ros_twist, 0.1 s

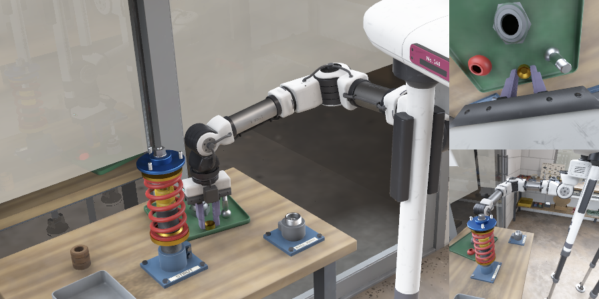R 571 426 22, 0 1 -100, 0 -100 -1, 27. Base. Camera -935 875 991, 85 -28 -44, -35 -93 -7

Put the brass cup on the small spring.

twist: {linear: {x: 0.001, y: 0.001, z: 0.078}, angular: {x: 0.00, y: 0.00, z: 0.00}}
gripper: {position: 0.023}
cmd_vel: {linear: {x: 0.000, y: 0.000}, angular: {z: 0.00}}
